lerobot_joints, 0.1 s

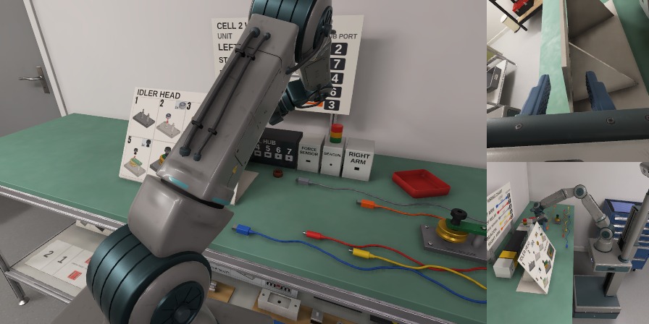R joints 26 40 21 85 44 86 -90, 583 72 201, -19 86 -47, 87 -8 -49, 45. Torso joints 481. Base. Camera -127 -187 468, 84 30 -46, 32 -95 -2
{"j1.pos": 25.8, "j2.pos": 39.8, "j3.pos": 21.1, "j4.pos": 84.9, "j5.pos": 43.5, "j6.pos": 85.7, "j7.pos": -90.1, "grip.pos": 41, "t1.pos": 480.6, "forward.pos": 0.0, "left.pos": 0.0, "turn_left.pos": 0.0}

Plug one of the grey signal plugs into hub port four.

{"j1.pos": 25.4, "j2.pos": 39.8, "j3.pos": 21.2, "j4.pos": 85.6, "j5.pos": 43.8, "j6.pos": 84.7, "j7.pos": -90.2, "grip.pos": 41, "t1.pos": 480.7, "forward.pos": 0.0, "left.pos": 0.0, "turn_left.pos": 0.0}
